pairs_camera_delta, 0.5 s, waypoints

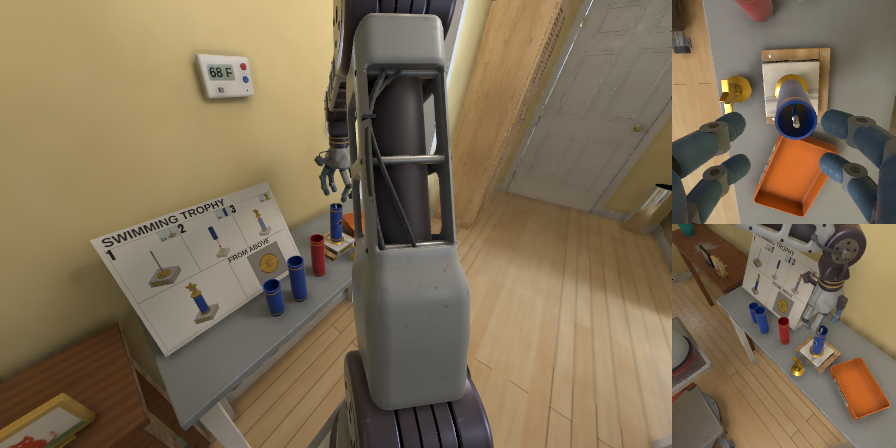R 10 -101 732, 0 84 54, -73 -37 58, 55, tips 18 -36 147, 18 35 146, -18 36 146, -18 -35 147. Camera 544, 0 -84 -55

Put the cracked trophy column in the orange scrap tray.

position x=-10 y=-5 z=+7 rotation rx=+0.2 ry=-0.1 rz=+0.2 grip=+1 thumb thumb_x=+0 thumb_y=+0 thumb_z=+0 index index_x=+0 index_y=+0 index_z=+0 middle middle_x=+0 middle_y=+0 middle_z=+0 ring ring_x=+0 ring_y=+0 ring_z=+0
